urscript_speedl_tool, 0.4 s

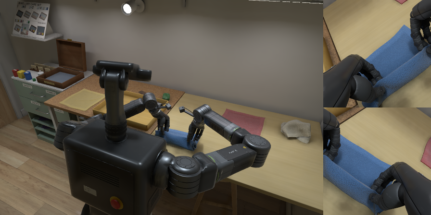R 145 800 936, -31 93 -21, 26 30 92, 5, tips 16 35 125, 21 54 126, 4 55 125, -13 49 122, -28 51 109. L 11 799 992, 3 93 -37, -54 -30 -79, 9, tips 16 -33 125, 21 -58 126, 4 -57 126, -13 -51 122, -27 -52 109. Base. Camera 1602, 0 54 84, 100 1 0

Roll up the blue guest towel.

speedl(in_tool([-0.008, 0.040, 0.002, 0.14, 0.03, 0.02]), a=5) # right
rq_move(251) # right
set_thumb([0.000, 0.000, 0.000]) # right
set_index([0.000, 0.000, 0.000]) # right
set_middle([0.000, 0.000, 0.000]) # right
set_ring([0.000, 0.000, 0.000]) # right
set_little([0.000, 0.000, 0.000]) # right
speedl(in_tool([-0.005, -0.040, 0.004, -0.14, 0.02, -0.03]), a=5) # left
rq_move(255) # left
set_thumb([0.000, 0.000, 0.000]) # left
set_index([0.000, 0.000, 0.000]) # left
set_middle([0.000, 0.000, 0.000]) # left
set_ring([0.000, 0.000, 0.000]) # left
set_little([0.000, 0.000, 0.000]) # left
set_base([0.000, 0.000, 0.000])
